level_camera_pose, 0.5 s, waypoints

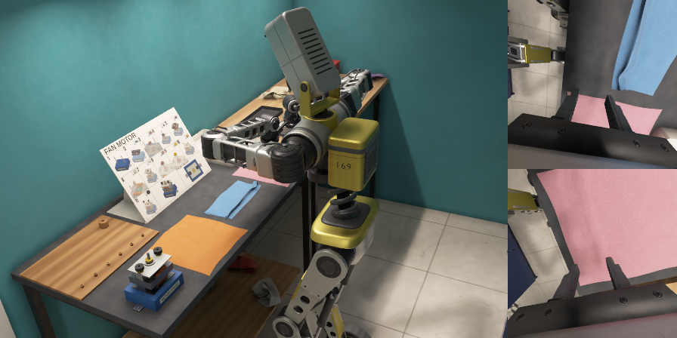R 99 906 1811, -1 100 0, -87 -1 50, 49. L 6 906 1640, -1 100 0, -87 -1 49, 48. Base. Camera 970, -3 47 88, 100 7 0
R525727703499600500413499550049 L501727660499600500413499549048 B500500500

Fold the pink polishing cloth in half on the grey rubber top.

R536733710499600501413499550049 L512733667499600501413499549051
